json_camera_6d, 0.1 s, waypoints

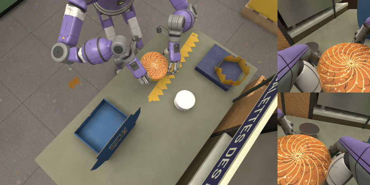R 31 -102 992, 28 15 95, 48 84 -27, 96, tips 10 -13 122, 19 102 125, 4 103 125, -12 98 122. L 141 -150 1007, -30 41 86, -36 -88 30, 96, tips 13 11 122, 22 -102 125, 4 -104 125, -12 -104 122. Base. Camera 1018, 0 -32 -95
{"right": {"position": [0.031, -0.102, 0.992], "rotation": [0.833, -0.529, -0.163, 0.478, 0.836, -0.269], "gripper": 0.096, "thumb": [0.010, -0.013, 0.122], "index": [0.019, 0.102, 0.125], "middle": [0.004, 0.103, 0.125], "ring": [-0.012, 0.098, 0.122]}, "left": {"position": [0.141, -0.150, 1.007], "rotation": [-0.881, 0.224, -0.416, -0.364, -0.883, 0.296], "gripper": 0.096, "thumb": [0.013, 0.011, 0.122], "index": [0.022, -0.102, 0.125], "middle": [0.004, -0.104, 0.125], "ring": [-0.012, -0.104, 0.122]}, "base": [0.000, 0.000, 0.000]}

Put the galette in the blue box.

{"right": {"position": [0.033, -0.104, 0.991], "rotation": [0.824, -0.544, -0.162, 0.491, 0.826, -0.275], "gripper": 0.082, "thumb": [0.014, 0.002, 0.126], "index": [0.021, 0.094, 0.127], "middle": [0.004, 0.100, 0.125], "ring": [-0.013, 0.098, 0.122]}, "left": {"position": [0.138, -0.149, 1.006], "rotation": [-0.887, 0.211, -0.411, -0.347, -0.892, 0.291], "gripper": 0.083, "thumb": [0.019, 0.006, 0.124], "index": [0.022, -0.100, 0.125], "middle": [0.004, -0.104, 0.125], "ring": [-0.013, -0.104, 0.122]}, "base": [0.000, -0.007, 0.006]}
